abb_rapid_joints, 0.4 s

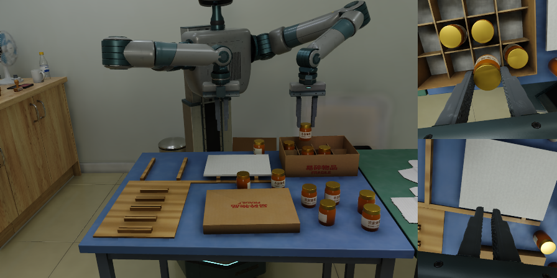R joints 104 46 -101 129 -83 84 -69, 464 -197 187, 0 0 -100, 48 88 -1, 14. L joints 113 33 -120 120 -81 66 51, 510 148 148, 0 0 -100, -48 -87 0, 43. Torso joints 679. Base. Camera 1588 -748 603, -86 38 -35, 42 91 -5
T_ROB_R: MoveAbsJ [104.1,45.6,-100.6,129.5,-82.6,83.8,-68.8], vmax, fine, tool0;
T_ROB_R: g_MoveTo 13.9;
T_ROB_L: MoveAbsJ [112.9,32.8,-119.9,120.0,-80.9,66.4,51.3], vmax, fine, tool0;
T_ROB_L: g_MoveTo 42.6;
Set_torso [678.8];
Set_base [0.0,0.0,0.0];

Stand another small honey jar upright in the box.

T_ROB_R: MoveAbsJ [104.1,45.6,-100.6,129.5,-82.7,83.7,-68.7], vmax, fine, tool0;
T_ROB_L: MoveAbsJ [106.3,31.2,-123.6,118.9,-89.2,61.8,54.4], vmax, fine, tool0;
T_ROB_L: g_MoveTo 29.5;
Set_torso [679.8];
Set_base [0.0,0.1,0.0];
